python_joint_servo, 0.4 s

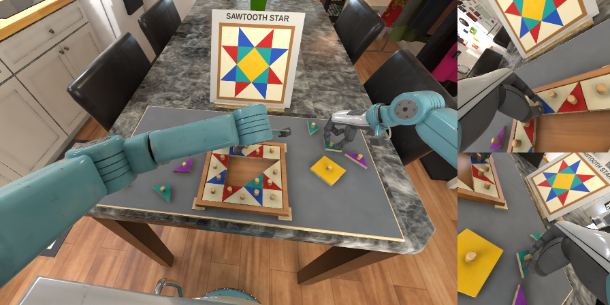R joints 59 44 -55 79 74 -56 -16, 578 -251 948, 0 0 -100, 76 65 0, 8, tips 15 30 124, 15 63 126, 6 44 74. L joints 62 9 -73 91 18 -106 94, 511 43 954, 2 1 -100, -87 -50 -3, 1, tips 16 -35 123, 16 -57 125, 7 -45 63. Torso joints 368. Base. Camera 123 10 1418, 62 8 -78, 13 -99 0
right.servo_j([1.025, 0.770, -0.967, 1.384, 1.286, -0.984, -0.282])
right.gripper.move(0.008)
right.move_thumb(0.015, 0.030, 0.124)
right.move_index(0.015, 0.063, 0.126)
right.move_middle(0.006, 0.044, 0.074)
left.servo_j([1.083, 0.161, -1.270, 1.590, 0.320, -1.856, 1.648])
left.gripper.move(0.001)
left.move_thumb(0.016, -0.035, 0.123)
left.move_index(0.016, -0.057, 0.125)
left.move_middle(0.007, -0.045, 0.063)
torso.move(0.368)
base.move(0.000, 0.000, 0.000)

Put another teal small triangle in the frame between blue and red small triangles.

right.gripper.move(0.000)
right.move_thumb(0.015, 0.035, 0.124)
right.move_index(0.016, 0.056, 0.126)
right.move_middle(0.006, 0.044, 0.073)
left.gripper.move(0.005)
left.move_thumb(0.015, -0.032, 0.124)
left.move_index(0.016, -0.060, 0.125)
left.move_middle(0.007, -0.044, 0.063)
